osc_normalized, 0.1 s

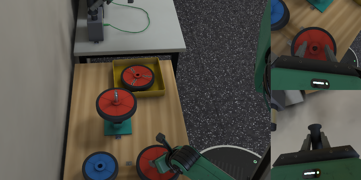R 835 -168 380, 68 25 -69, -34 94 1, 31. L 381 310 104, 48 -36 -80, -60 -80 1, 57. Camera 266 918 1125, 22 -65 -73, -94 -33 0

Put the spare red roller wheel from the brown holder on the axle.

[0.000, 0.000, 0.000, 0.000, 0.000, 0.000, 0.99, 0.003, 0.001, -0.021, 0.000, 0.000, 0.000, -0.04]
